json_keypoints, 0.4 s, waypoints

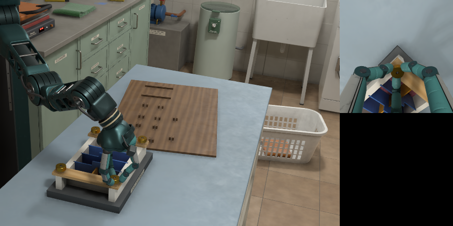R 700 127 88, 6 -3 -100, -53 -85 -1, 19, tips 0 -16 151, 16 9 151, -16 9 150. Base. Camera 1655 -342 800, -75 49 -44, 51 86 8
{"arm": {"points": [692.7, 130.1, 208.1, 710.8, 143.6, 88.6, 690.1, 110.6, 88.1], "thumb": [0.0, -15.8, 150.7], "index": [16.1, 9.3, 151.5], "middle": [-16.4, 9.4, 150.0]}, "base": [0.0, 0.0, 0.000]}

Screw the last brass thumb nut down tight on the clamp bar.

{"arm": {"points": [694.2, 132.5, 209.4, 710.1, 131.7, 89.9, 688.7, 120.6, 89.5], "thumb": [0.0, 6.9, 136.8], "index": [-14.9, -8.7, 127.5], "middle": [10.2, -6.3, 131.2]}, "base": [0.1, 0.0, 0.000]}
